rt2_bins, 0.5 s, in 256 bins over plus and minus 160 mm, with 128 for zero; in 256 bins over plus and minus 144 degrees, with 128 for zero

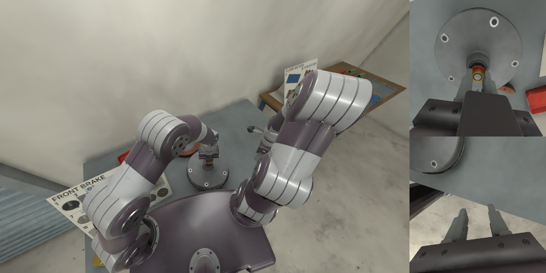R 262 -361 245, 0 0 -100, 71 -71 0, 42. L 326 -117 178, 2 -1 -100, 17 99 -1, 23. Base. Camera 13 -20 844, 57 -15 -81, -25 -97 0

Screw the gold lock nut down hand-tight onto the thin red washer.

0 128 128 128 128 128 128 141 128 128 128 128 128 111 230 128 128 128
